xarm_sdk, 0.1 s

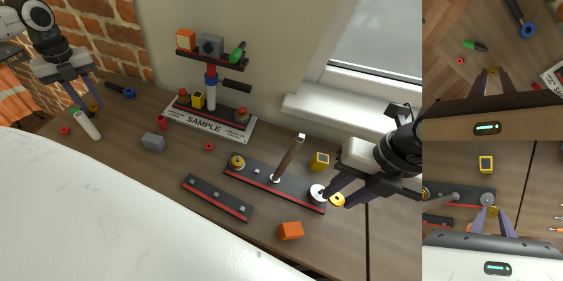R 403 -149 86, -1 0 -100, 0 -100 0, 35. L 353 571 90, 0 1 -100, 87 -50 -1, 35. Base. Head 28 54. Camera 135 35 514, 52 27 -81, 47 -88 0
right.set_servo_cartesian([403.4, -148.8, 85.8, 179.9, 0.3, 0.1])
right.set_gripper_position(231)
left.set_servo_cartesian([352.6, 571.1, 89.7, -179.7, -0.5, 60.2])
left.set_gripper_position(231)
base.move(0.0, 0.0, 0.0)
head.move(27.9, 54.0)

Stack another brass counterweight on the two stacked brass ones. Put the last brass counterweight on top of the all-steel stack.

right.set_servo_cartesian([419.1, -133.5, 85.7, 180.1, 0.0, 0.1])
right.set_gripper_position(2)
left.set_servo_cartesian([374.4, 509.1, 91.0, -180.0, -0.1, 60.2])
left.set_gripper_position(0)
